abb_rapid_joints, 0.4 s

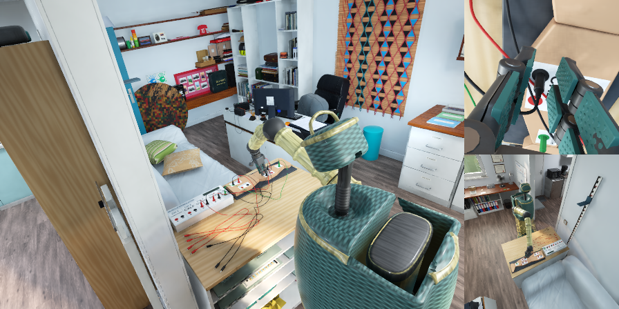R joints 118 2 -22 71 6 -50 91, 880 -480 910, -8 -23 -97, 96 -29 -1, 24. Torso joints 651. Base. Camera -257 654 1954, 69 -54 -48, -66 -74 -13
MoveAbsJ [118.0,1.9,-22.1,71.5,5.7,-49.9,90.7], vmax, fine, tool0;
g_MoveTo 24.1;
Set_torso [650.7];
Set_base [0.0,0.0,0.0];

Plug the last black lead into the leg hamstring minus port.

MoveAbsJ [128.9,2.0,-17.3,82.2,8.4,-49.1,90.1], vmax, fine, tool0;
g_MoveTo 67.4;
Set_base [0.1,0.0,0.0];
